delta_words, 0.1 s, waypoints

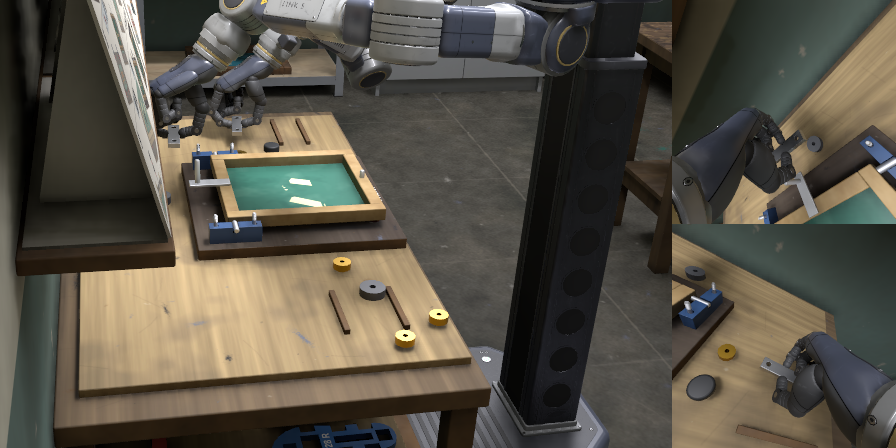R -147 695 1717, 3 98 -21, -99 0 -11, 6, tips 18 32 106, 18 61 108, 6 45 65, -10 41 58, -22 41 52. L -221 607 1443, 2 98 -20, 99 1 14, 6, tips 18 -32 107, 18 -60 108, 6 -44 65, -10 -41 58, -21 -41 52. Base. Camera 727, 2 46 89, 100 -5 0

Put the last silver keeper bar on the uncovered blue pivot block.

R right 2 up 11 near 14 cw 10 close 3t500502499i500496498m500499502r500500501l500500500 L right 9 up 1 near 12 ccw 12 tipright 1 close 6t500497498i500504498m500500500r500500500l501500500 B500500500
